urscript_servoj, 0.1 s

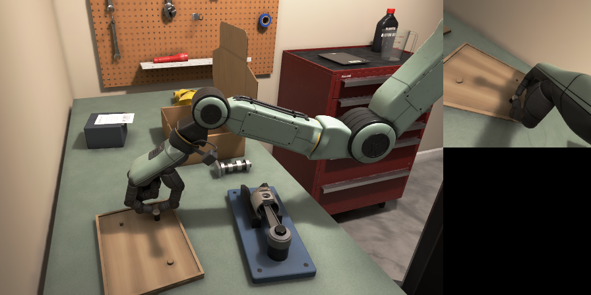R joints 9 30 78 2 -71 -3, 773 -82 28, 1 0 -100, 100 -10 1, 2, tips 22 39 129, 25 68 130, 8 52 80, -13 49 72. Torso joints 652. Base. Camera 778 497 490, -23 -85 -47, -97 25 1
servoj([0.1568, 0.5310, 1.3621, 0.0415, -1.2431, -0.0607])
rq_move(251)
set_thumb([0.022, 0.039, 0.129])
set_index([0.025, 0.068, 0.130])
set_middle([0.008, 0.052, 0.080])
set_ring([-0.013, 0.049, 0.072])
set_torso([0.652])
set_base([0.000, 0.000, 0.0000])

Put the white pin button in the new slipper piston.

servoj([0.1567, 0.5374, 1.3805, 0.0408, -1.2683, -0.0594])
rq_move(254)
set_thumb([0.023, 0.042, 0.127])
set_index([0.025, 0.064, 0.129])
set_middle([0.008, 0.053, 0.078])
set_ring([-0.013, 0.050, 0.070])
set_base([0.000, 0.000, 0.0001])
